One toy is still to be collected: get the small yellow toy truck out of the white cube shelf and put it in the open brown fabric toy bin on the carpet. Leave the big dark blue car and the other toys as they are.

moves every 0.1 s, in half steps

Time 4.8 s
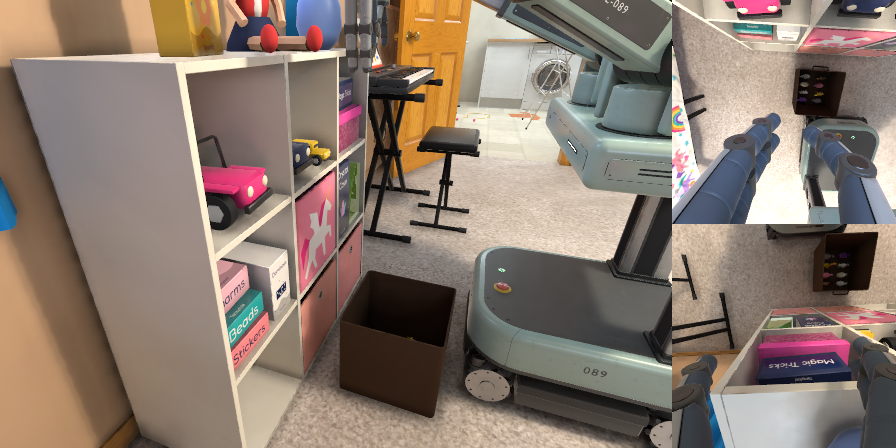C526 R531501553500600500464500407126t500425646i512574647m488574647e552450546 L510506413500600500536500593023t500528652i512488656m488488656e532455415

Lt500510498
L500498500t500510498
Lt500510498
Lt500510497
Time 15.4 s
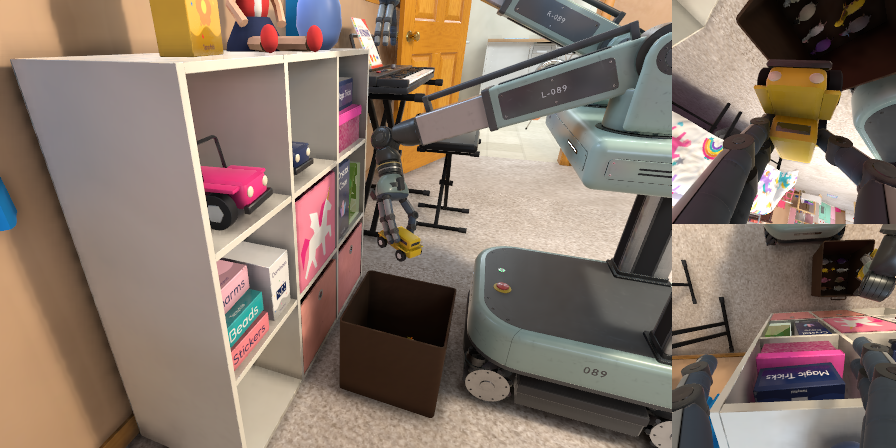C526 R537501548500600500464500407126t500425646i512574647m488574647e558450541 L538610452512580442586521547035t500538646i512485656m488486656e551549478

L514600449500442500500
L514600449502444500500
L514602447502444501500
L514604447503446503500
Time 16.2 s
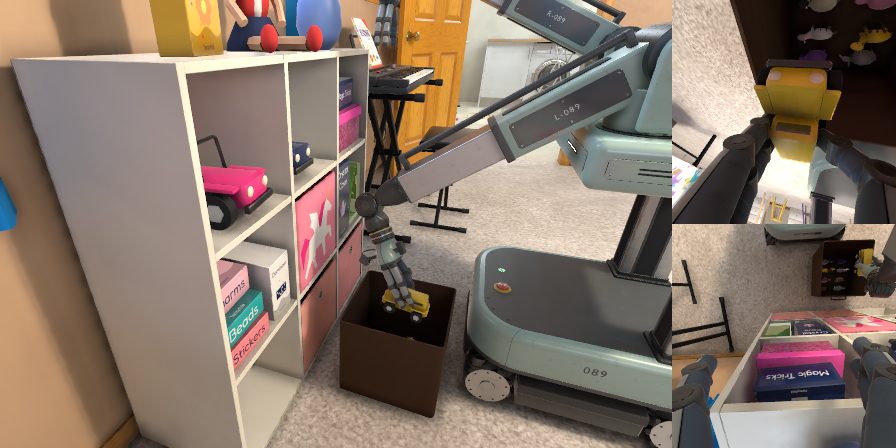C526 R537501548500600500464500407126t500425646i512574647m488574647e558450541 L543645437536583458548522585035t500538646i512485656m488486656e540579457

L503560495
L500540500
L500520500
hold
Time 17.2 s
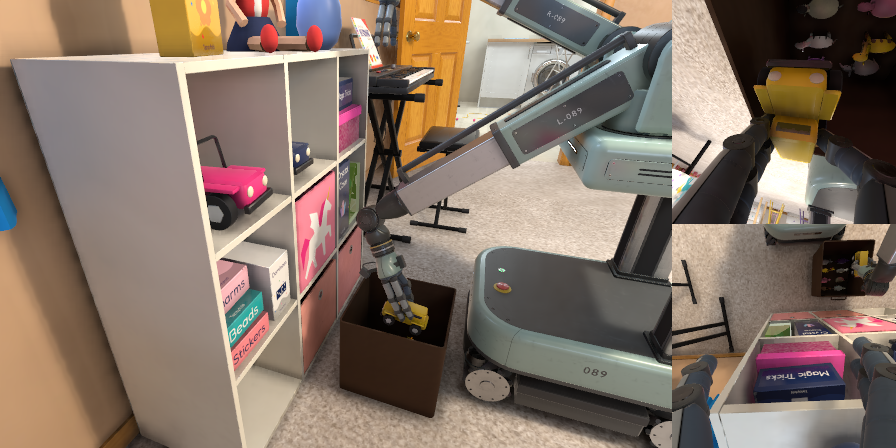C526 R537501548500600500464500407126t500425646i512574647m488574647e559450541 L543653437536584459548522585035t500538646i512485656m488486656e540587456

R500536500e500538500 L500536500e500538502
R500548500e500550500 L500548500e500550502
R500558500e500560500 L500558500e499560502
R500566500e500566500 L500566500e499566502
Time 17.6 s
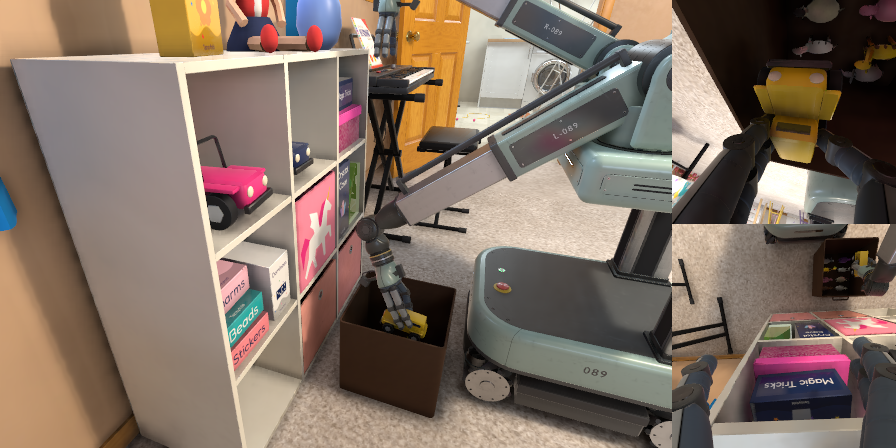C526 R537509548500600500464500407126t500425646i512574647m488574647e559458541 L543661437536584459548522585035t500538646i512485656m488486656e540595456

R500566500e500566500 L500566500e499566502
R500564500e502564500 L500562500e499564502
R500558500e500560500 L500556500e500558502
R500556500e500556500 L500554500e500556500
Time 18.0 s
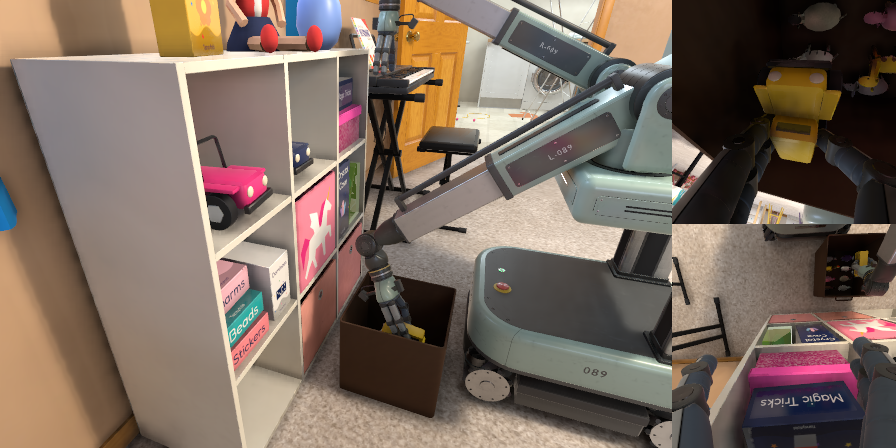C526 R537520548500600500464500407126t500425646i512574647m488574647e559470541 L543672437536584459548522585035t500538646i512485656m488486656e540606456

R502550500e500552500 L500550500e500552500
R502546500e502548500 L500546500e500548500
R500546500e500548500 L500546500e500548502
R500550500e500552500 L500552500e500554502
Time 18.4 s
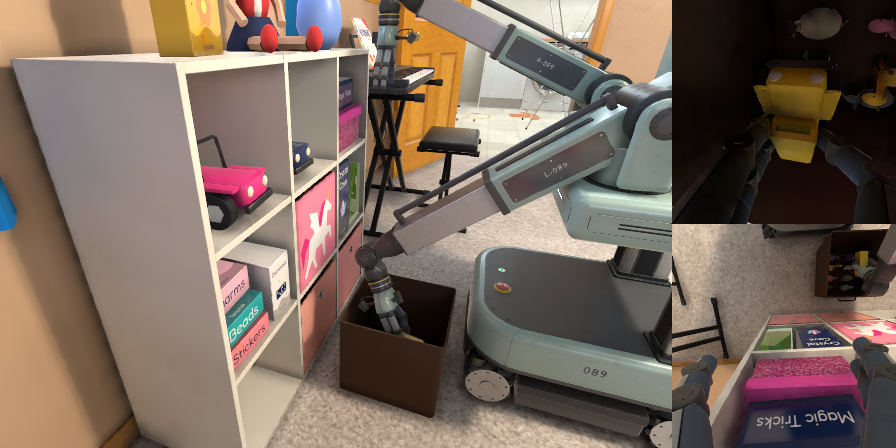C526 R537529548500600500464500407126t500425646i512574647m488574647e559478541 L543681437536584459548522585035t500538646i512485656m488486656e540614456

R500554500e500556500 L500554500e500556502
R500556500e500558500 L500556500e500558502
R500558500e500558500 L500556500e500558502
R500554500e500556500 L500554500e500556502
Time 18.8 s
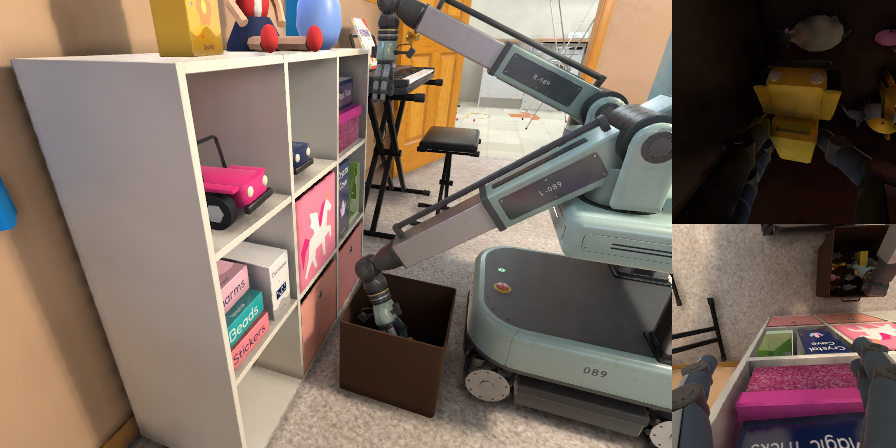C526 R537539548500600500464500407126t500425646i512574647m488574647e559488541 L543691437536584459548522585035t500538646i512485656m488486656e540624456

R500550500e500552500 L500548500e500550500
R502540500e500542500 L500538500e500542500
R502526500e500530500 L500526500e500528500
hold
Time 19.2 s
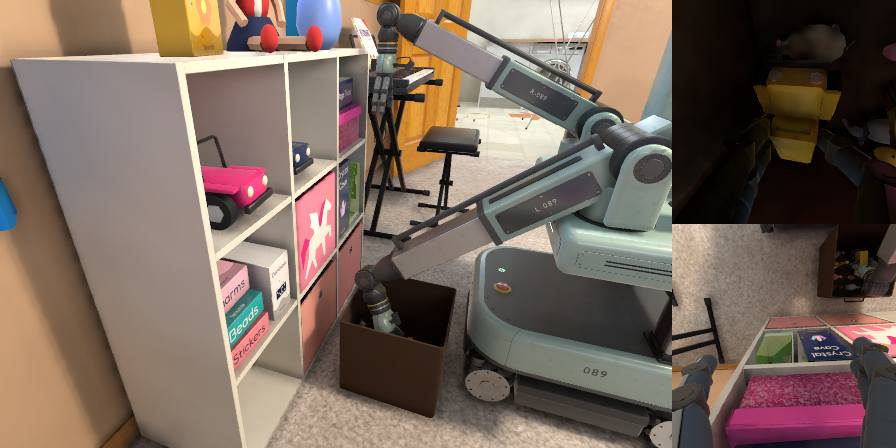C526 R537547548500600500464500407126t500425646i512574647m488574647e559496541 L543698437536584459548522585035t500538646i512485656m488486656e540632456

R500504500
hold
hold
hold
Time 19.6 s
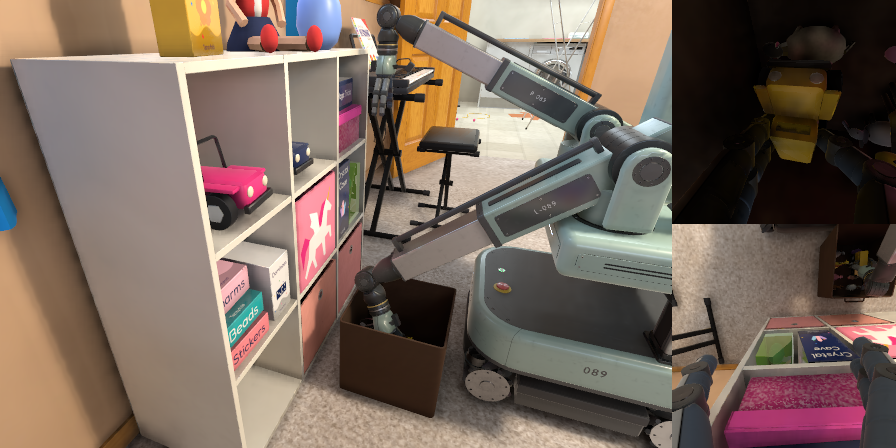C526 R537547548500600500464500407126t500425646i512574647m488574647e559496541 L543699437536584459548522585035t500538646i512485656m488486656e540633456

hold
L500500500
L500504500
L500508500
L500510500
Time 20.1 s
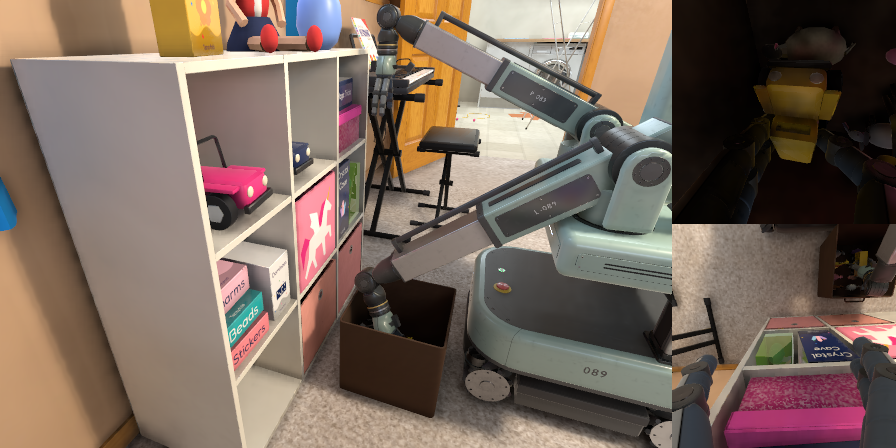C526 R537547548500600500464500407126t500425646i512574647m488574647e559496541 L543700437536584459548522585035t500538646i512485656m488486656e540633456

L500510500
L500510500
L500510500
L500498500
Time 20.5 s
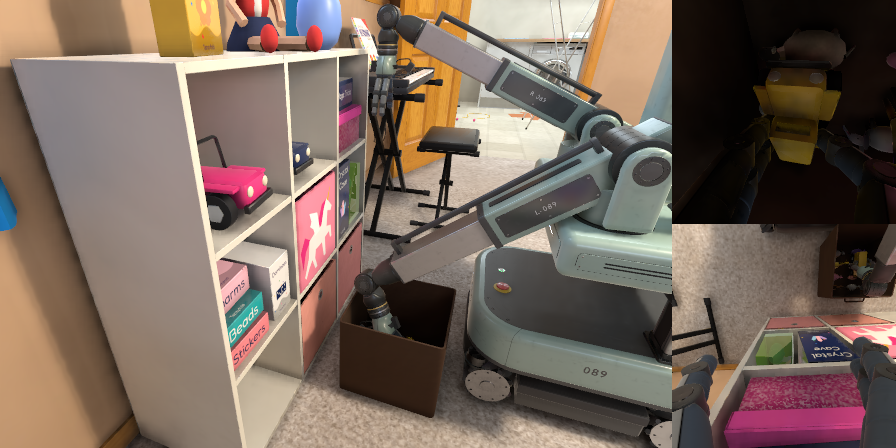C526 R537547548500600500464500407126t500425646i512574647m488574647e559496541 L543701437536584459548521585034t500537646i512485656m488486656e540635456

hold
hold
hold
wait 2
Lt500513500i500501500m500501500
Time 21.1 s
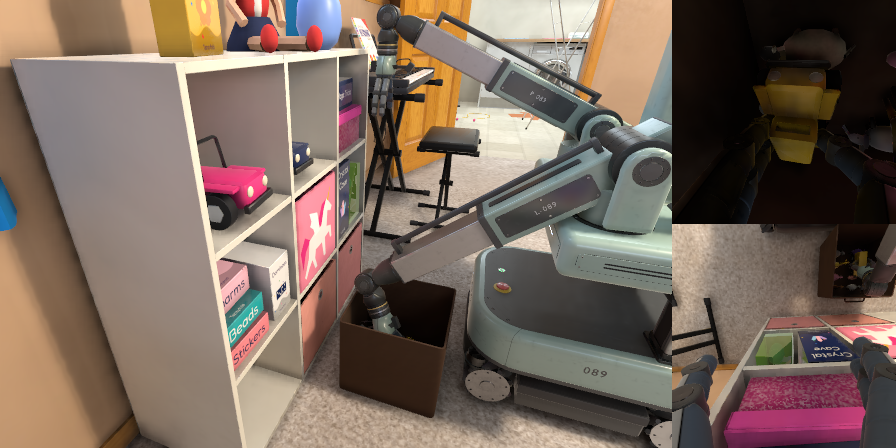C526 R537547548500600500464500407126t500425646i512574647m488574647e559496541 L543701437536584459548521585035t500537646i512485657m488486656e540634456

Li500501500m500501500
Lt500513499i500499500m500499500
Lt500509499i500499500m500499500
Lt500502500
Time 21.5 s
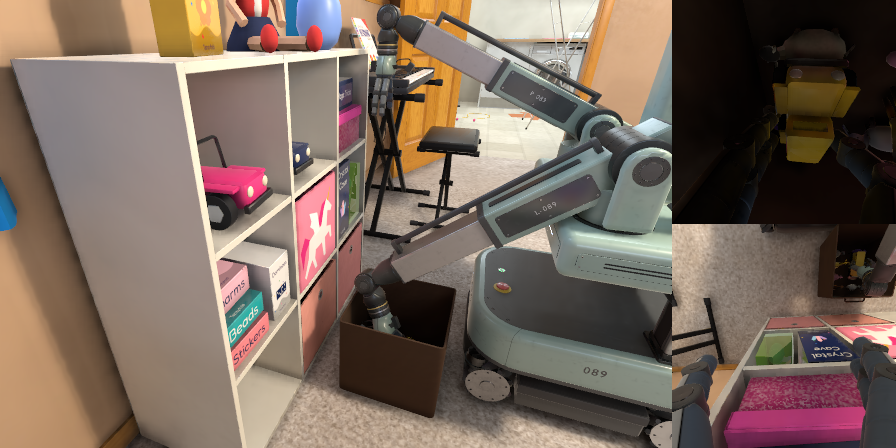C526 R537547548500600500464500407126t500425646i512574647m488574647e559496541 L543701437536584459548522585049t500552645i512485656m488487656e540634456

Lt500497500
hold
Lt500497500
hold
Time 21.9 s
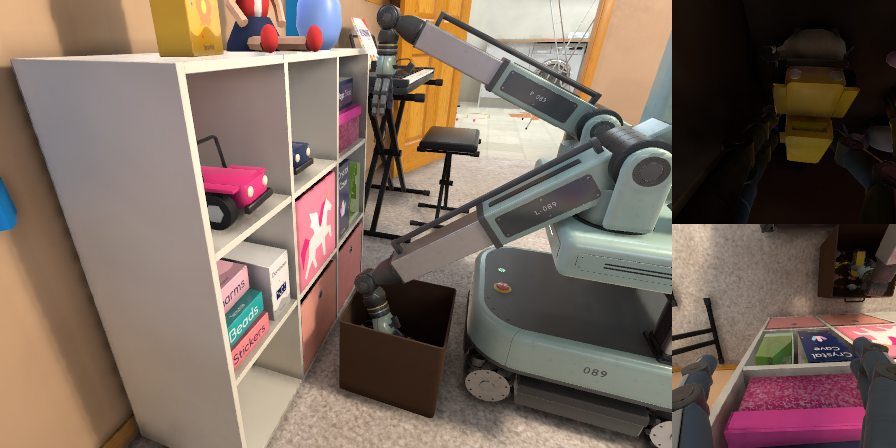C526 R537547548500600500464500407126t500425646i512574647m488574647e559496541 L543701437536584459548522585047t500550645i512485656m488486656e540634456

hold
L500488500
L500474500
L500452500
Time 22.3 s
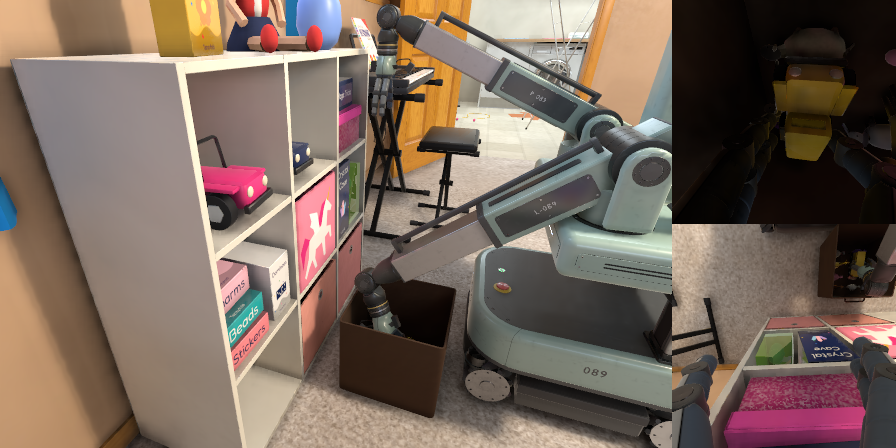C526 R537547548500600500464500407126t500425646i512574647m488574647e559496541 L543700437536584459548522585047t500549645i512485656m488486656e540633456

L500430500
L500406500
L500386500
L500374500
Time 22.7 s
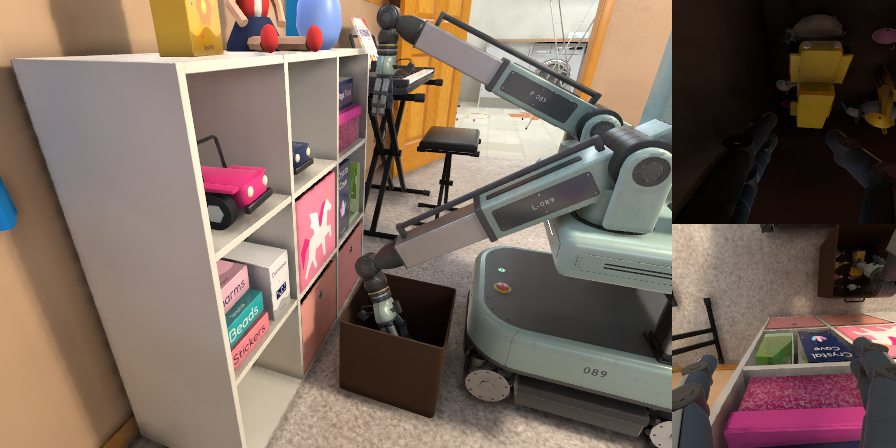C526 R537547548500600500464500407126t500425646i512574647m488574647e559496541 L543688437535584459547522585047t500549645i512485656m488486656e541620456

L500370500
L500370500
L500372500
L500378500
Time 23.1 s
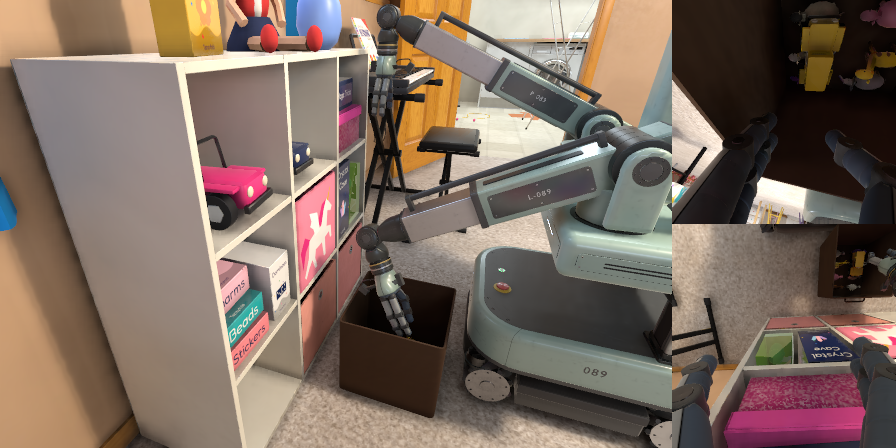C526 R537547548500600500464500407126t500425646i512574647m488574647e559496541 L543663437535584459548521585047t500549645i512485656m488486656e543601455

L500390500
L500410500
L500432500
L500460500
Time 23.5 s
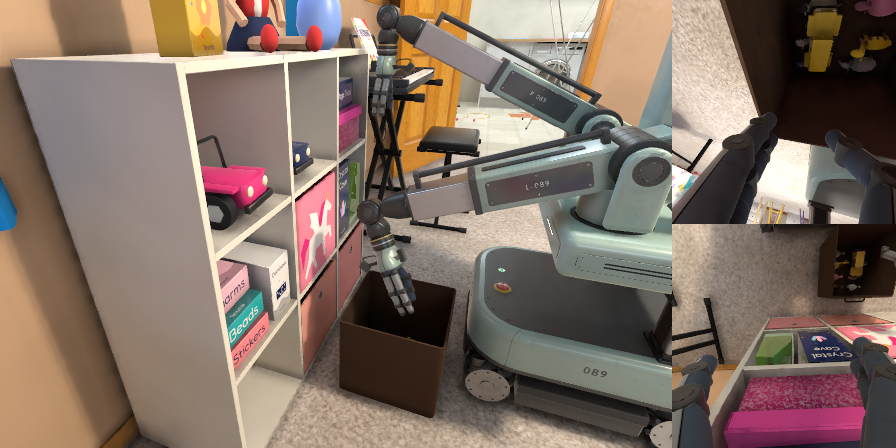C526 R537547548500600500464500407126t500425646i512574647m488574647e559496541 L543647437535584459548521585047t500549645i512485656m488486656e544587455

hold
L500494500
hold
hold
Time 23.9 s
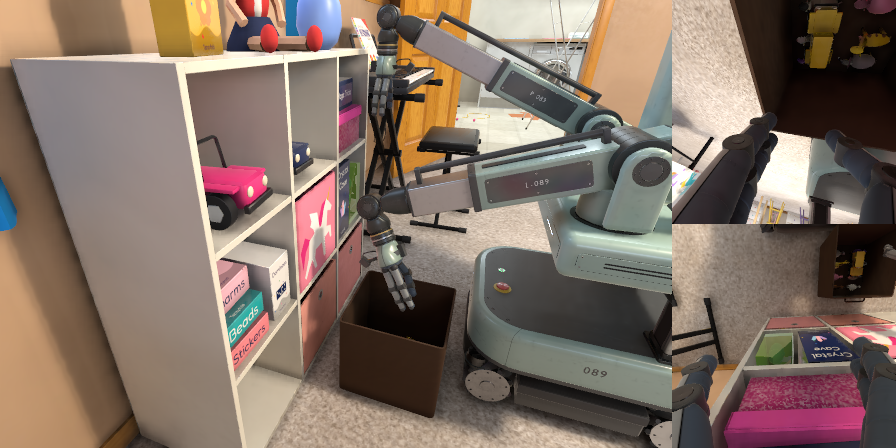C526 R537547548500600500464500407126t500425646i512574647m488574647e559496541 L543645437536584459548522585047t500549645i512485656m488486656e544586455

hold
hold
hold
hold
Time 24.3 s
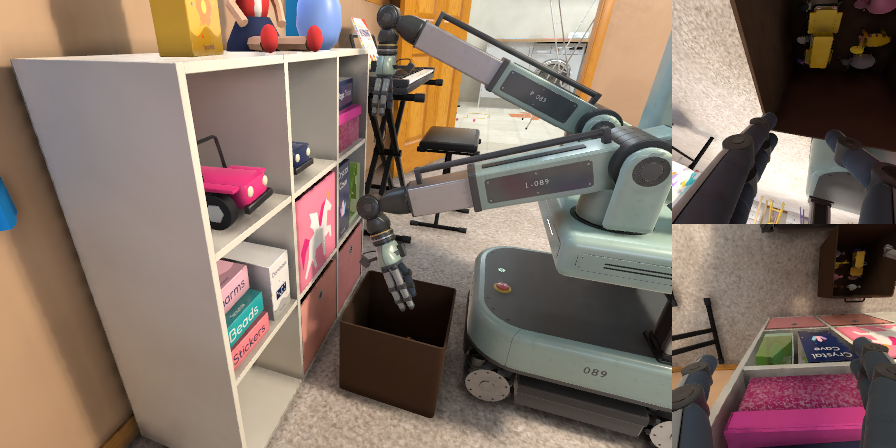C526 R537547548500600500464500407126t500425646i512574647m488574647e559496541 L543645437536584459548522585047t500549645i512485656m488486656e544586455

hold
hold
hold
hold
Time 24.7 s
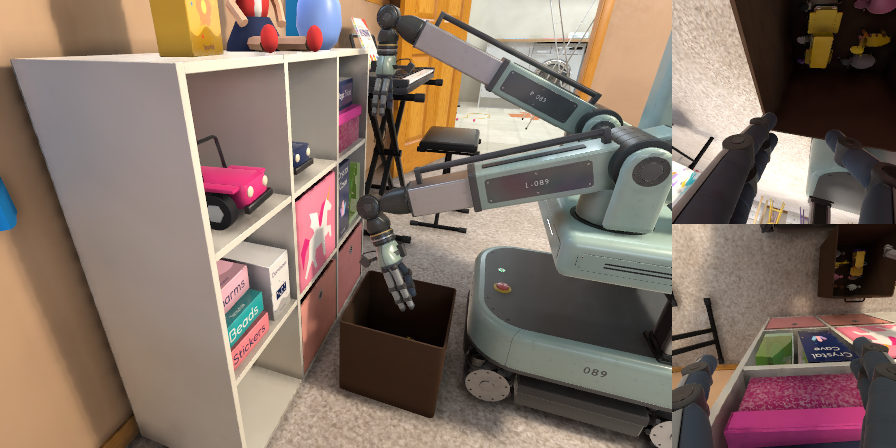C526 R537547548500600500464500407126t500425646i512574647m488574647e559496541 L543645437536584459548522585047t500549645i512485656m488486656e544586455

done
